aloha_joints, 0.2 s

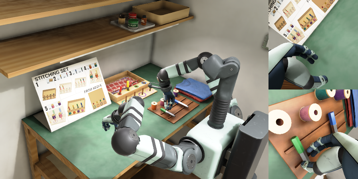R joints 142 10 25 98 62 -55 47, 431 -216 55, -36 38 -85, 1 -91 -41, 20, tips 13 23 105, 19 56 105, 5 56 105, -9 34 56. L joints 154 54 54 130 70 -4 -18, 438 241 130, 0 0 -100, -100 -1 0, 40, tips 12 -14 104, 20 -66 105, 6 -66 105, -8 -34 56. Torso joints 564. Base. Camera -282 959 976, 55 -66 -51, -74 -67 7
[2.691, 0.945, 0.951, 2.270, 1.227, -0.062, -0.314, 0.49, 0.012, -0.014, 0.104, 0.020, -0.066, 0.105, 0.006, -0.066, 0.105, -0.008, -0.034, 0.056, 2.471, 0.166, 0.442, 1.706, 1.079, -0.958, 0.823, 0.25, 0.013, 0.023, 0.105, 0.019, 0.056, 0.105, 0.005, 0.056, 0.105, -0.009, 0.034, 0.056, 0.564, 0.000, 0.000, 0.000]

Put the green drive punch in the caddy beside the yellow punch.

[2.691, 0.945, 0.951, 2.271, 1.228, -0.061, -0.314, 0.49, 0.012, -0.013, 0.104, 0.020, -0.066, 0.105, 0.005, -0.066, 0.105, -0.008, -0.034, 0.056, 2.431, 0.189, 0.456, 1.732, 1.057, -0.900, 0.869, 0.25, 0.013, 0.024, 0.105, 0.019, 0.056, 0.105, 0.005, 0.056, 0.105, -0.009, 0.034, 0.056, 0.564, 0.000, 0.000, 0.000]
